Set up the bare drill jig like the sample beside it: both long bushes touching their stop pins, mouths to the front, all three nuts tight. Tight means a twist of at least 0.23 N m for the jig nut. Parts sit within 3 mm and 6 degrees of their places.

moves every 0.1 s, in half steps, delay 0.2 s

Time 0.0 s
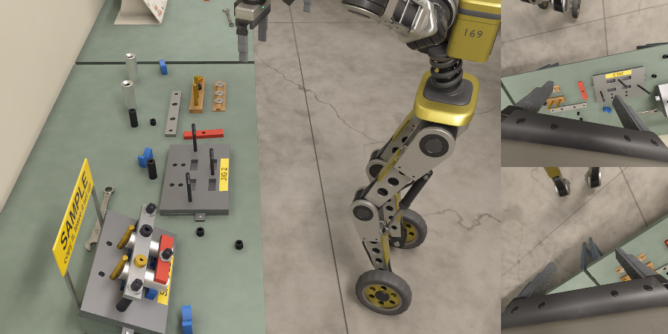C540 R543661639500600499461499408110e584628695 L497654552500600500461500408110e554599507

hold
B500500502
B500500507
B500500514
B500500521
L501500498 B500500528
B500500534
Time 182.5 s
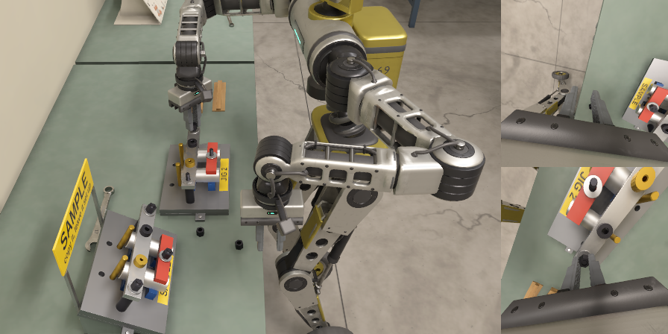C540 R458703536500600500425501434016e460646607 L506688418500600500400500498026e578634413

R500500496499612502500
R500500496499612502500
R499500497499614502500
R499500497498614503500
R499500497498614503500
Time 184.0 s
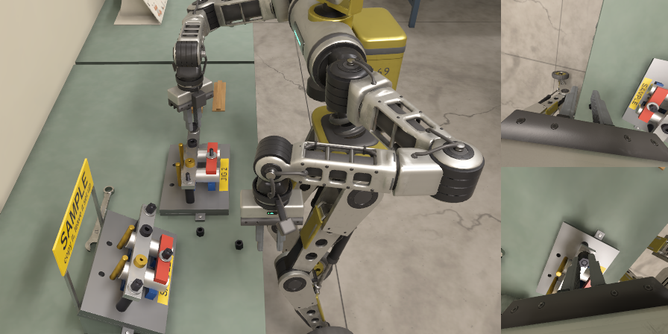C540 R458703535500600500582500558016e462657607 L506688418500600500400500498026e578635413

hold
hold
R500500500500500500500
hold
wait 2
R500500500500500500514
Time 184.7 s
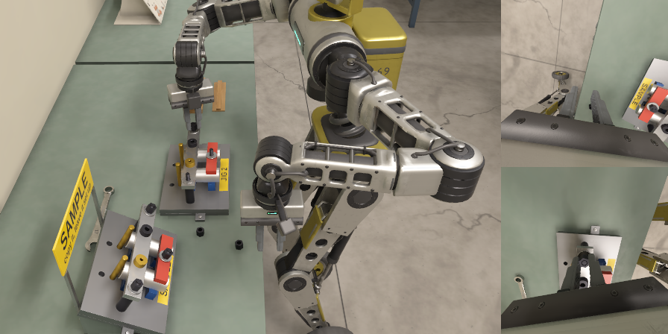C540 R458703535500600500595500531016e462657607 L506689418500600500400500498026e578635413

R500500500500500500509
hold
hold
R500500500500496500500
R498500499500458500500
R498500499500414500500
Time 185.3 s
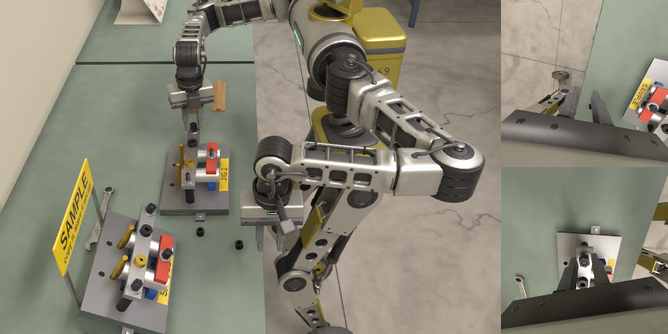C540 R458703535500600500595500531025e462657607 L506689418500600500400500498026e578635413

R501500498500392500500
R500500500500386500500
R500500500500386500500
R500498500500386500500
R500500500501386498500
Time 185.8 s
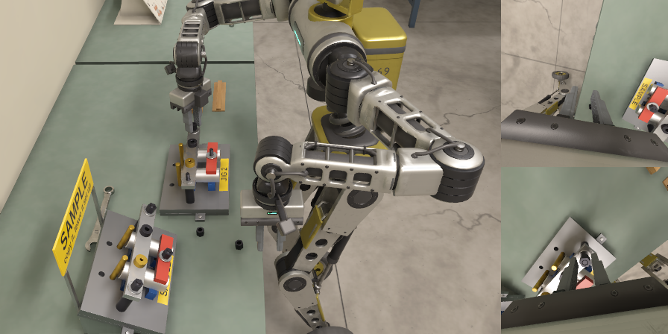C540 R458703535500600500547500588025e461654607 L506689418500600500400500498026e578635413

R500500500501386498500
R500500500500386500500
R500500500500386500500
R500500500500388500500
R500500500500388500500
